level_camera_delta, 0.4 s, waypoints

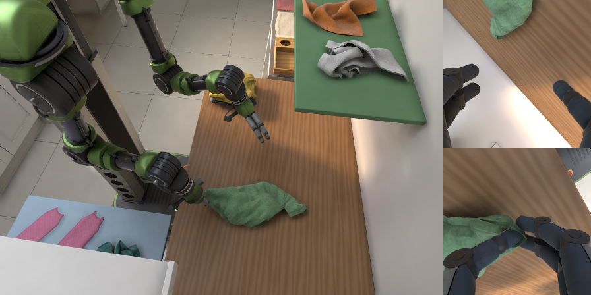R -76 872 329, 15 95 26, -71 -8 70, 0, tips 0 -4 140, 12 7 145, -12 7 144. L 142 786 530, 54 65 -54, -6 67 74, 83, tips 0 50 146, 12 -50 147, -12 -50 146. Base. Camera 1766, 0 86 51, 100 0 0

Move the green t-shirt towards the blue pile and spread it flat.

R500500500t500512493i500487494m500487494 L509505475474463512493t500498500i500503500m500503500 B500500500
